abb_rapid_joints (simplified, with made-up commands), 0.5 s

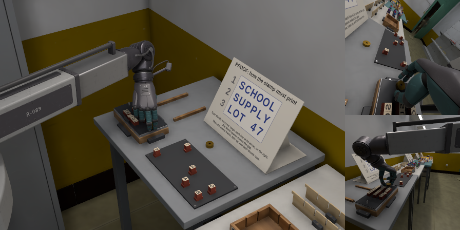R joints -27 85 181 -26 -111 132, 613 194 55, 0 0 -100, -32 -95 -1, 32, tips 15 24 122, 24 71 123, 6 71 123, -9 32 77, -18 32 69. Torso joints 693. Base. Camera 175 -1033 963, 32 76 -56, 91 -41 -4
MoveAbsJ [-27.3,85.1,180.9,-26.3,-111.1,132.3], v10, fine, tool0;
g_MoveTo 31.7;
Set_thumb [14.9,24.3,121.7];
Set_index [24.0,70.7,122.5];
Set_middle [6.0,71.2,122.7];
Set_ring [-8.9,31.6,76.9];
Set_little [-18.2,32.1,68.9];
Set_torso [692.7];
Set_base [0.0,0.0,0.0];

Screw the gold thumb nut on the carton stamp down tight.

MoveAbsJ [-29.1,84.2,74.6,-36.5,-79.2,85.4], v1000, fine, tool0;
g_MoveTo 31.8;
Set_thumb [15.0,24.1,121.7];
Set_index [24.1,70.7,122.5];
Set_middle [6.7,71.7,122.8];
Set_ring [-8.4,31.4,78.3];
Set_little [-17.8,32.7,69.8];
Set_base [0.2,0.0,0.0];
